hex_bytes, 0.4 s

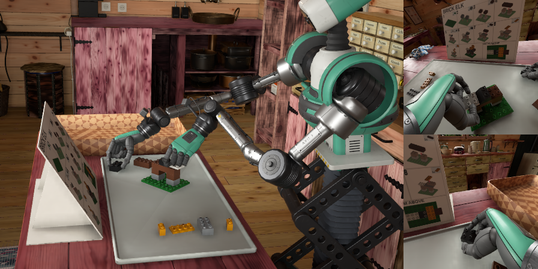R -262 681 1685, -20 80 -57, -94 0 33, 22, tips 15 20 125, 15 72 126, 7 43 74, -10 40 66, -21 39 59. L -64 634 1573, -27 94 22, 61 -1 79, 16, tips 17 -25 107, 17 -67 108, 6 -45 63, -10 -43 56, -22 -41 51. Base. Camera 711, 1 32 95, 100 -4 0

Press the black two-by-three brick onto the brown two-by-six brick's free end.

7F180180A800800800FB38028548018017808028008008008008008008008008007EA80285B800800800FD9800800800800800800800800800800800800800800800800800800
